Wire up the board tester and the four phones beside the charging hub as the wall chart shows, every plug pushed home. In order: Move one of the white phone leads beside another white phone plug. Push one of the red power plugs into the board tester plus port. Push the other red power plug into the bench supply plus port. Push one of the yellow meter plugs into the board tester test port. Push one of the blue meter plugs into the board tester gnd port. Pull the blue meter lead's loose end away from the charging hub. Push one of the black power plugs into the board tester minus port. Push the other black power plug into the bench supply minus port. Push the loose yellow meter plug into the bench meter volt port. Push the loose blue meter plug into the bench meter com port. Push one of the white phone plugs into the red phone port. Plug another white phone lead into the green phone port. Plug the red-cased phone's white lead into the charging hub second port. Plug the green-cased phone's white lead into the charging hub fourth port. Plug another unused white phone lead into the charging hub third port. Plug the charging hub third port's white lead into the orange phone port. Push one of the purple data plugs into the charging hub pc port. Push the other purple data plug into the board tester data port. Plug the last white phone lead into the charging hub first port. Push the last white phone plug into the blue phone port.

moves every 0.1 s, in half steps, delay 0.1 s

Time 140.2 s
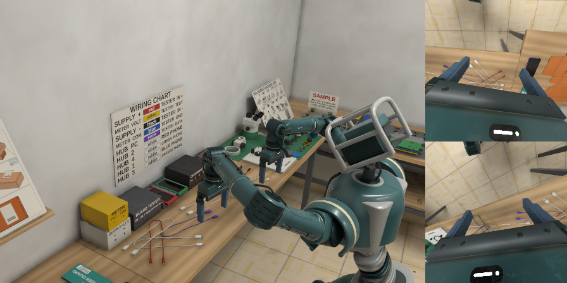C525 R566711617499600500435500424110e629668657 L508704541499600500435500424110e540653473

hold
B502499501
B506495502
B513489504
B519483507
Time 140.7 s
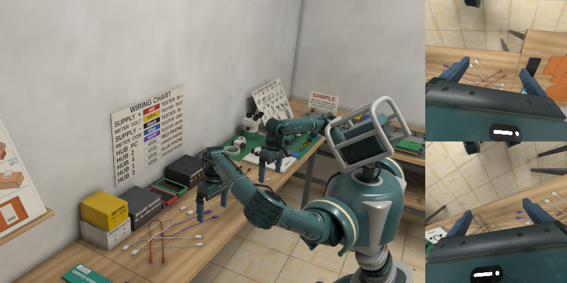C525 R565711620499600501435500424110e628668661 L508704544499600501435500424110e540653475

B525479509
B530475511
B535471513
B539468514
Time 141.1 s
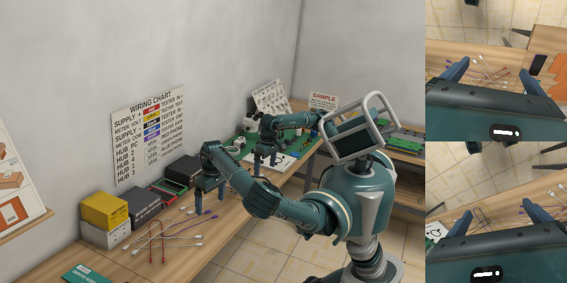C525 R561711631499600501437500422110e623668671 L506704554499600500437500422110e539653484

B541466515
B543465515
B544464516
B544464516
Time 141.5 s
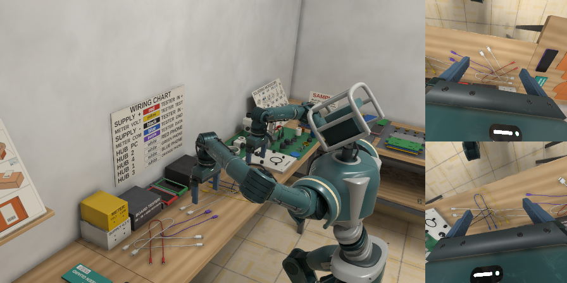C525 R553711651499600501441500419110e613668693 L501704571499600500441500419110e538653502

B542465516
B540467515
B537470513
B533473512
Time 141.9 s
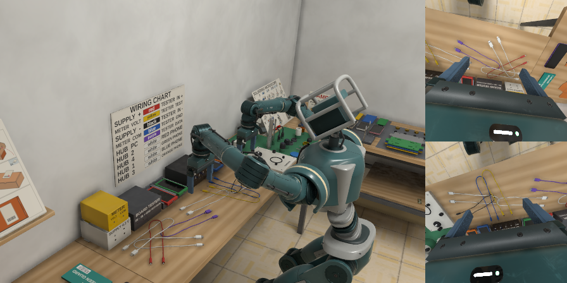C525 R544711670499600500445500417110e602668715 L496704587499600500445500417110e536653521

B529476510
B523481508
B517486506
B511491504
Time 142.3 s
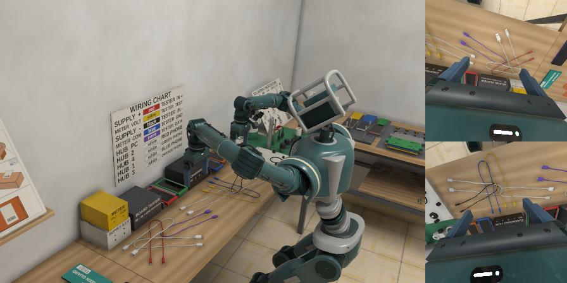C525 R537711682499600500447500415110e594668730 L492704598499600500447500415110e533653534

B505496502
hold
hold
hold
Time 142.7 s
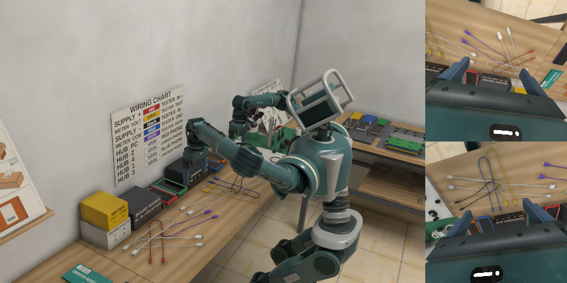C525 R536711684499600500447500415110e592668733 L491704600499600500448500415110e533652537

hold
R507500505498506500460
R518500511496516497460
R534500524493530495460
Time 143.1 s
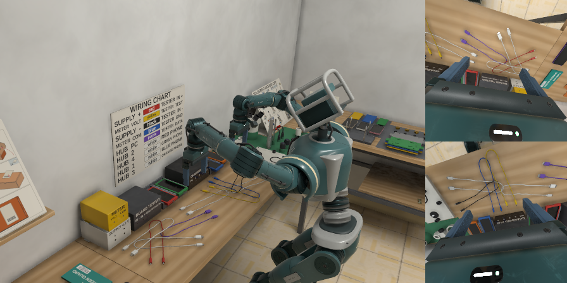C525 R538711685500600499443499418110e593668735 L491704600499600500448500415110e533653537

R549500535489542492500
R558500541486552489500
R563500544486558489500
R565500544486560489460
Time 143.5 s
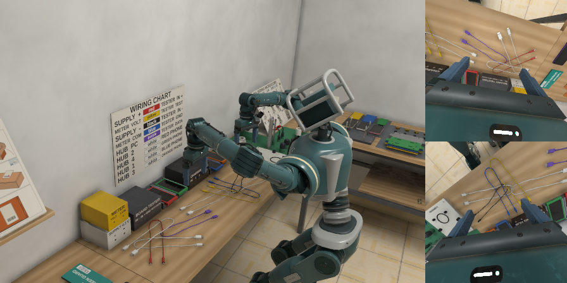C525 R548711692504599490420497440099e602670742 L491704600499600500448500415110e533653537

R565498544484558489460
R563498546483558491460e593512535
R561500545485558493460
R559500545484558497460
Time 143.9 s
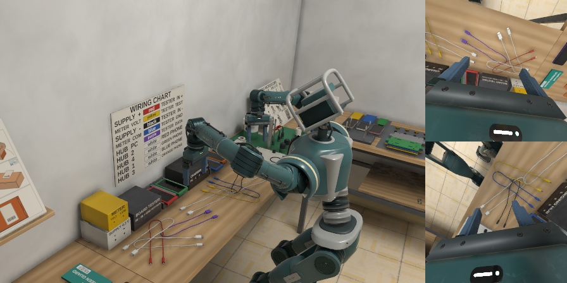C525 R562711702502597476402498481063e621674751 L491704600499600500448500415110e533652537

R559500545482558501468
R559498547483560503500
R557498547483560503500
R557498547483558503500
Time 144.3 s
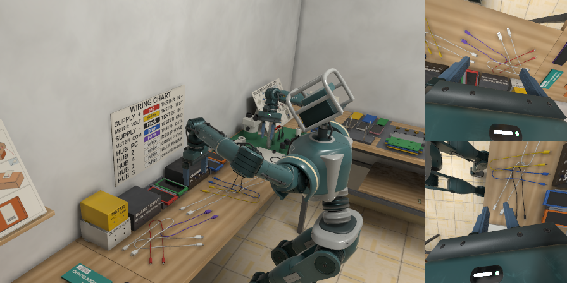C525 R574711712488593466403497526027e646680755 L491704600499600500448500415110e533652537

R556498549483558505500
R556498551484558507500
R556498553488558510500
R556500553490558512500
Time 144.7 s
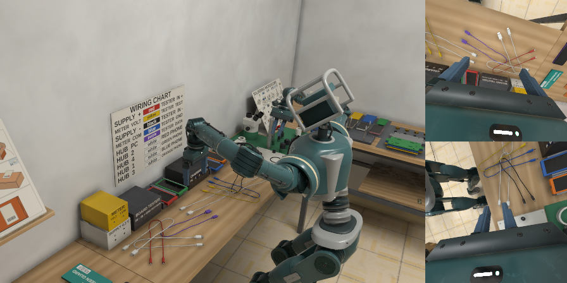C525 R587710723467587464424499565026e671689750 L491704600499600500448500415110e533652537

R555498555491560515500e597552434
R557498557493560515500e584552430
R555498557493558515500e570552429
R552498552492554513500
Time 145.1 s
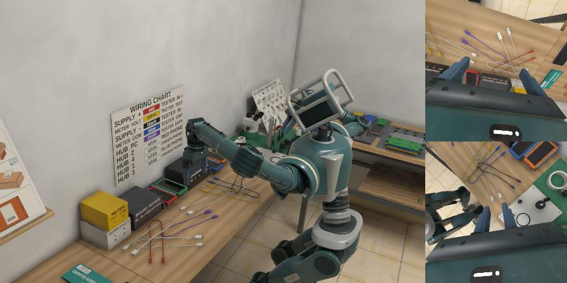C525 R599710736444580478460497592026e692700737 L491704600499600500448500415110e533653537

R546500547494548511500
R533500532496536509500
R519500518497522506500
R508500510
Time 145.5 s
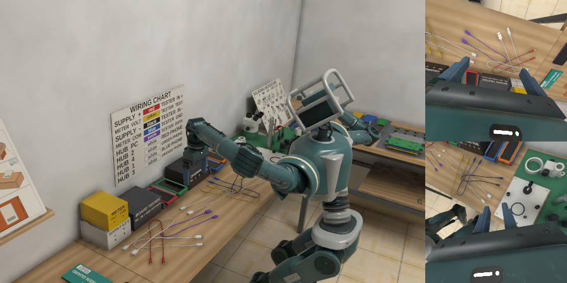C525 R607710744433574494491500600026e703707724 L491704600499600500448500415110e533652537

R505500507
hold
hold
hold
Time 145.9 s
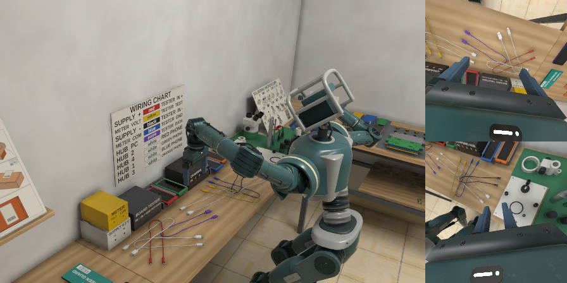C525 R608710745433574495493500600026e704708722 L491704600499600500448500415110e533652537

hold
L498498500502500502500
L492498501503500507500
L487496502502500511500
L481492505504500513500e509494496
L477488506507502518500e514494492
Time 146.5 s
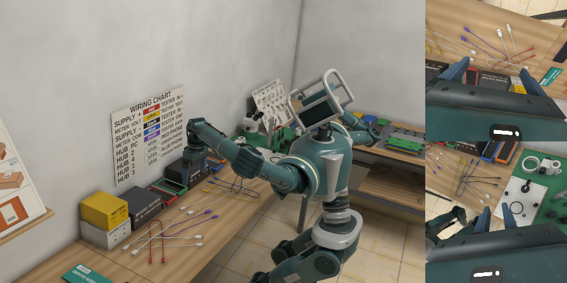C525 R608710745433574495493500600026e704708722 L489704600495600501448498415110e533653536

L471484505510502524500e517496487
L466480506511502528500e517498485
L464474508511504530500e519498483
L462466509512504535500e522498482
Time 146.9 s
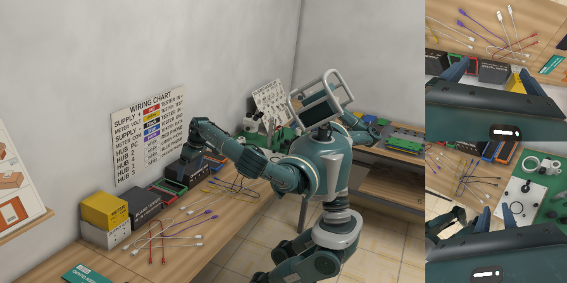C525 R608709745433574495493500600026e704708722 L482700601475597509447494415110e538652533

L460458509515506539500e524498480
L459450511517508542500e529500477
L461440515516512546500e529502477
L464430518518514548500e529504475
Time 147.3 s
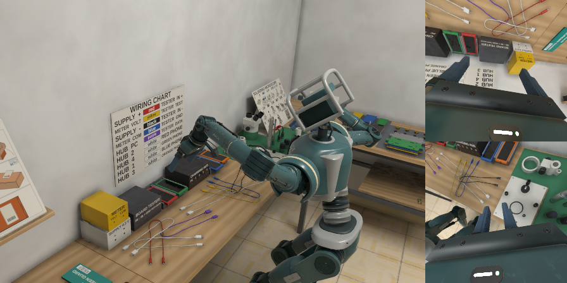C525 R608710745433574495493500600026e704708722 L475692603453586519446489417110e542651530

L472420519519516550500e531506473
L482412521519520554500e534510471
L494406523518522556500e536512472
L504408525518524556500e534516471
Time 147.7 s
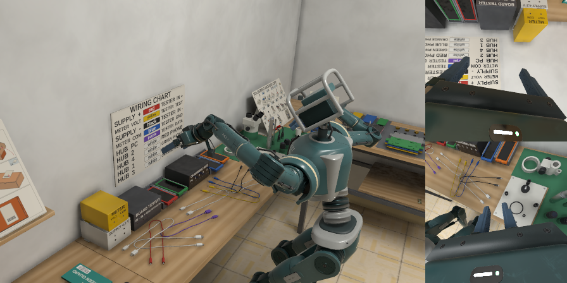C525 R608710745433574495493500600026e704708722 L469675607428559536442478422110e548652524

L512418523519526554500e531520473
L515436519517526550500e527522474
L518452513512526545500e520524477
L520464512509526542500e514528478
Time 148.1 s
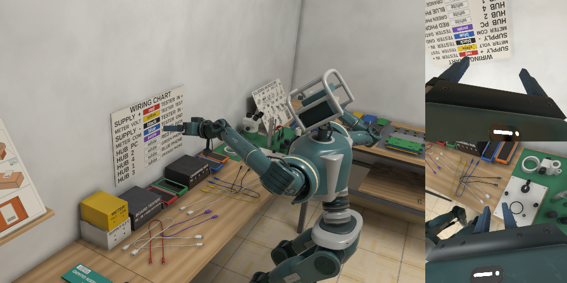C525 R608710745433574495493500600026e704708722 L471657611420522556440463429110e555656519

L527468511505526541500e508532479
L534474514499528540500e504536480
L544482518495530540500e503536482
L551494521491532539500e501536484
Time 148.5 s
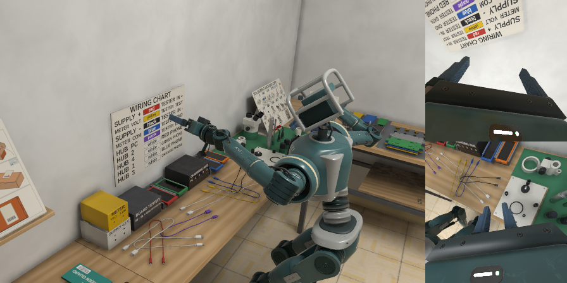C525 R608710745433574495493500600026e704708722 L478649615433494574441443442110e558665513

L559508523487534538500e501536486
L564524526483536538500e496538487
L568538526478536535500e496538489
L570552527472536532500e493534493
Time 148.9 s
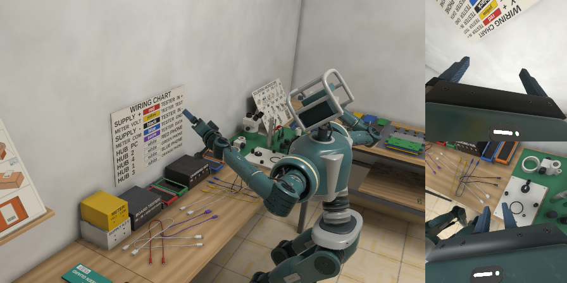C525 R608710745433574495493500600026e704708722 L489651619453487587447425461110e558671511

L569568525468536529500e491534494
L564580518466534529500e489536496
L559590513463532528500e488532498
L554598506457530527500e486530501
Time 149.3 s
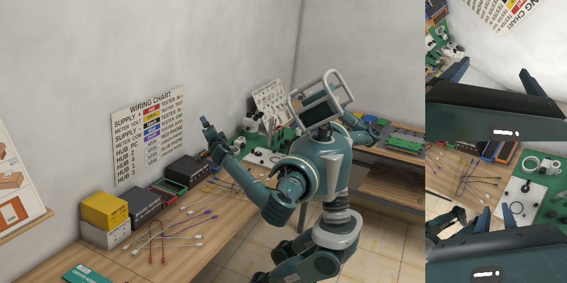C525 R608709745433574495493500600026e704708722 L505668624482504598462408497110e556680509

L545604500453528524500e484528501
L534606492453524524500e484528501
L521606483451520524500e484524501
L510604475451516526500e483524503
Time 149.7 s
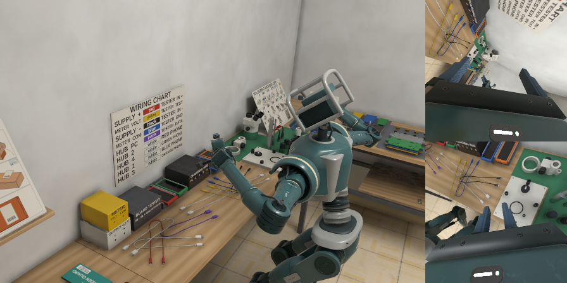C525 R608709745433574495493500600026e704708722 L513688624496532595479407530110e553685510

L499600469451512526500e483520505
L488590463451506526500e480518509
L479580460451502526500e478518508
L471570456453500526500e481514507
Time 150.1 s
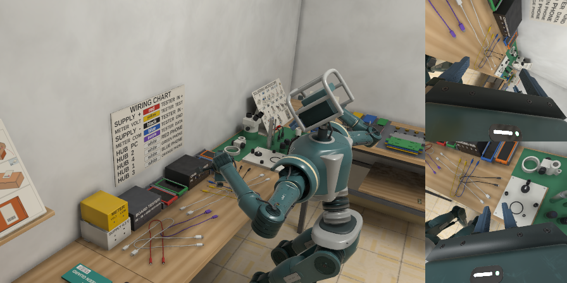C525 R608710745433574495493500600026e704708722 L513709618495563577499423563110e550689511

L466560453455498524500e480508509
L460548452457494525500e480508509
L456536453461492527500e480508509
L455526455464490528500e482506509
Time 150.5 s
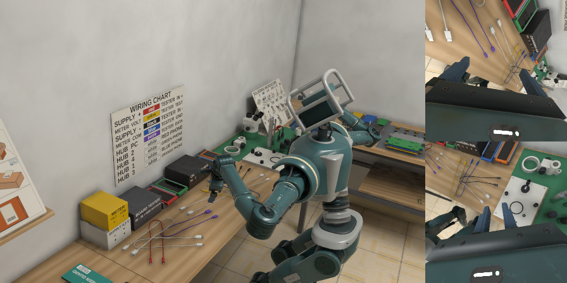C525 R608710745433574495493500600026e704708722 L506722608480583552509449586110e546691512

L457514456469488527500e482504509
L459506458471488525500e484504507
L460500462473488526500e484502507
L462496465475486524500e486502508
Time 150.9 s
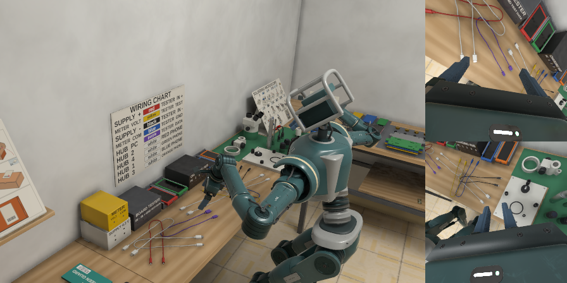C525 R608709745433574495493500600026e704708722 L497726599460587528509474596110e543693514

L465490467480486523500e488502508
L470486472484488520500e491500506
L474486475487490518500e491500506
L480486478487490516500
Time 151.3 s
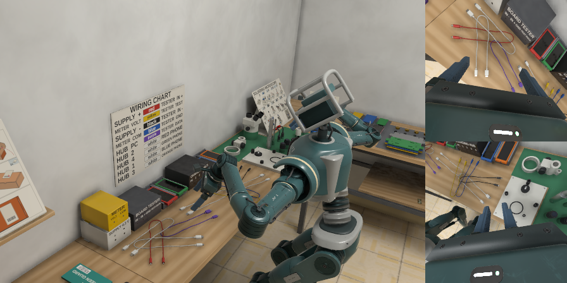C525 R608709745433574495493500600026e704708722 L489724591444583509502490599110e540693516

L483486483489492514500
L486488487492494513500
L490490490494494509500
L493492493497496508500
